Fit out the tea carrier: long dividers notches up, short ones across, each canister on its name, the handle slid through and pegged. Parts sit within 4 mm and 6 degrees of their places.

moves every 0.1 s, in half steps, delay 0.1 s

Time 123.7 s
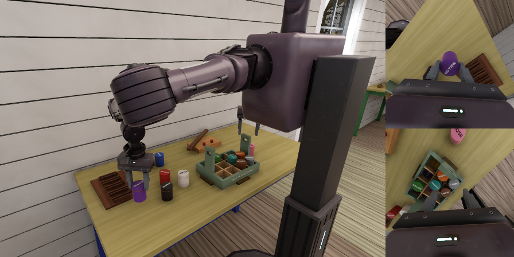C522 R563597480500600500599500485069e600500535 L455617407500600500401500516045e479521342

R448500589 L569482587
R464514593 L568484584
R489524590 L568484584
R533536571 L571484583
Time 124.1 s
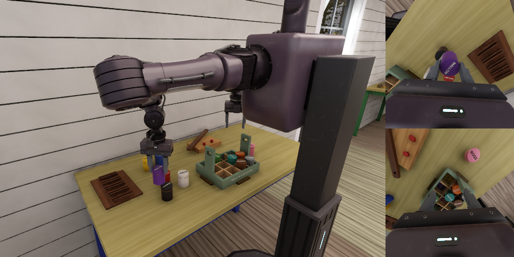C522 R553598500501600499599499485069e608499537 L469613427500600500401500516045e466519356

R571546549 L571482583
R591548531 L570482585e462480627
R593550521 L570484585e474478636
R583562517e585546492 L568484586
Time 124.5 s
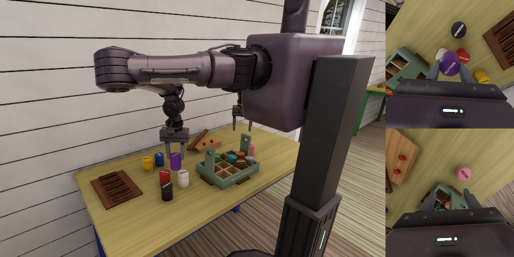C522 R568608511500600500599500485069e624504538 L484609446500600500401500516045e455515381

R570570514e573560489 L568484584
R544568508e547556490 L570482585500500500500
R518556503 L571484583e525474625
R504530500 L573484577e538470619
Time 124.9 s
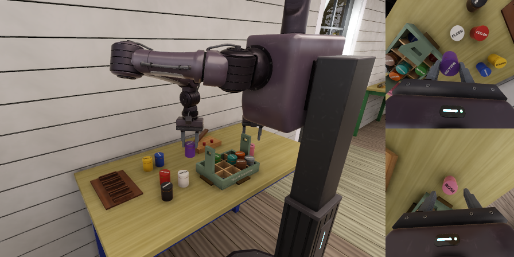C522 R580622514500600499599500485069e640515537 L499606466500600500401500515045e454512411

R501508498 L578486571e543484606
L591490559e553484602
L600492547e563478597
L603496538e565490587
